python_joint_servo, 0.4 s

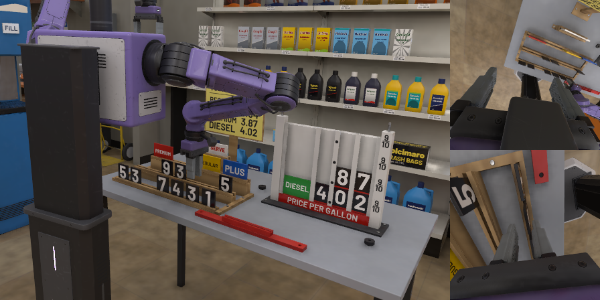R joints 69 63 72 139 -99 -89 28, 282 -181 117, 0 0 -100, -98 18 0, 26. L joints 153 16 33 72 10 -112 61, 530 180 564, 0 0 -100, 0 -100 0, 94. Torso joints 821. Base. Camera -872 -810 558, 88 39 -26, 42 -91 4
right.servo_j([1.199, 1.102, 1.265, 2.418, -1.723, -1.552, 0.496])
right.gripper.move(0.026)
left.servo_j([2.668, 0.271, 0.581, 1.259, 0.166, -1.946, 1.069])
left.gripper.move(0.094)
torso.move(0.821)
base.move(0.000, 0.000, 0.000)

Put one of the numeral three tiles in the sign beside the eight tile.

right.servo_j([1.093, 1.038, 1.242, 2.314, -1.868, -1.465, 0.480])
left.servo_j([2.668, 0.272, 0.581, 1.258, 0.167, -1.947, 1.068])
